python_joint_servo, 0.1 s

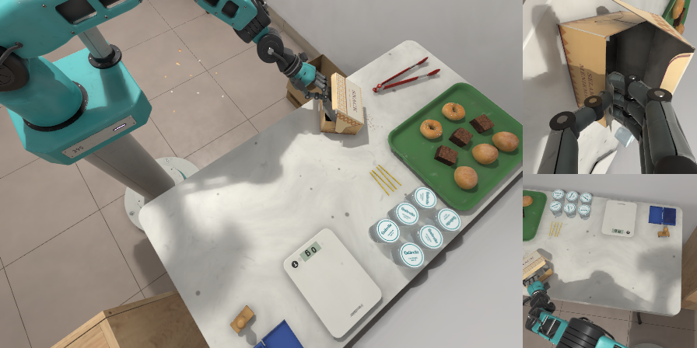R joints -73 70 73 29 -9 17, 368 655 823, 64 48 -60, 35 52 78, 0, tips 0 -4 120, 19 6 122, 0 5 122, -19 4 123. Camera 653 186 1439, -28 23 -93, 60 80 2
arm.servo_j([-1.281, 1.225, 1.279, 0.507, -0.158, 0.297])
arm.gripper.move(0.000)
arm.move_thumb(0.000, -0.004, 0.120)
arm.move_index(0.019, 0.006, 0.122)
arm.move_middle(0.000, 0.005, 0.122)
arm.move_ring(-0.019, 0.004, 0.123)

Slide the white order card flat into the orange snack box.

arm.servo_j([-1.279, 1.228, 1.277, 0.506, -0.162, 0.297])
arm.move_thumb(0.000, 0.001, 0.117)
arm.move_index(0.019, 0.001, 0.120)
arm.move_middle(0.000, 0.001, 0.120)
arm.move_ring(-0.019, -0.001, 0.120)
